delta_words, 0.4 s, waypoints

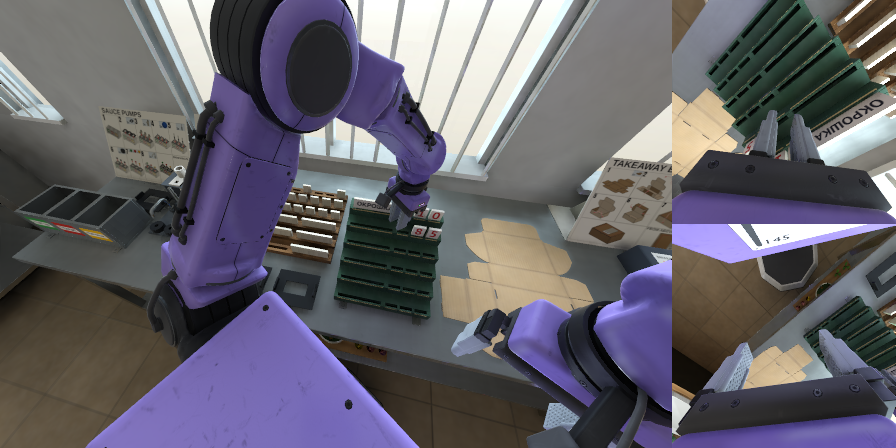R 197 312 24, 0 100 0, -73 0 68, 94. L 168 467 388, 0 100 0, -46 0 89, 22. Base. Head 43 51. Camera 694, 0 78 63, 100 0 0

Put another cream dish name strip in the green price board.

R right 0 tipaway 0 L left 82 down 18 away 3 ccw 46
